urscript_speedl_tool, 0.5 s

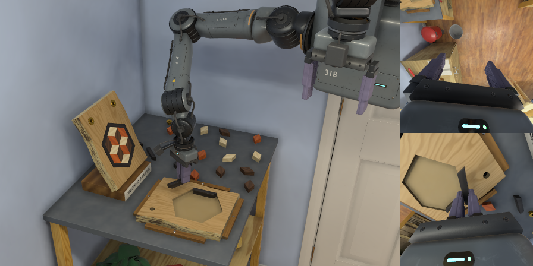R -37 911 1267, 0 100 0, -59 0 80, 14. L 258 367 770, 0 100 0, 83 0 -56, 94. Base. Camera 1839, 1 50 86, 100 -2 0

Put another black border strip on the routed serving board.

speedl(in_tool([0.008, -0.033, 0.000, 0.00, 0.00, -0.11]), a=5) # right
rq_move(255) # right
speedl(in_tool([0.000, 0.000, 0.000, 0.00, 0.00, 0.00]), a=5) # left
rq_move(0) # left
set_base([0.000, 0.000, 0.000])
